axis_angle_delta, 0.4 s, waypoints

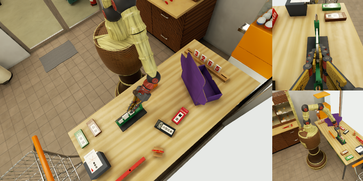R 355 -447 927, -29 -68 -67, -92 40 0, 5. Base. Camera 669 -669 1870, -33 34 -88, 87 48 -14

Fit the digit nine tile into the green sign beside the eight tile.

position: 0.0 0.0 -0.1; rotation: 0.62 -0.78 -0.10 0.1; gripper: 3.3
base: 0.0 0.0 0.0
